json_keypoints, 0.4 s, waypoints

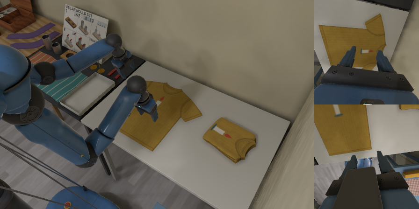R 466 -326 243, 19 -2 -98, -11 -99 0, 62. L 666 -85 249, 24 0 -97, 95 -21 24, 62. Base. Camera -117 -753 1129, 55 36 -75, 48 -88 -6
{"right": {"points": [443.0, -323.0, 360.7, 470.4, -284.8, 242.9, 461.5, -366.3, 242.9]}, "left": {"points": [637.3, -84.3, 364.9, 705.3, -93.1, 258.3, 627.5, -76.0, 238.8]}, "base": [0.0, 0.0, 0.000]}

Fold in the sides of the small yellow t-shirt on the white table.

{"right": {"points": [444.0, -317.7, 365.0, 473.4, -282.2, 247.6, 463.7, -359.6, 247.7]}, "left": {"points": [647.4, -90.8, 366.8, 713.2, -108.5, 260.6, 643.3, -79.8, 241.2]}}
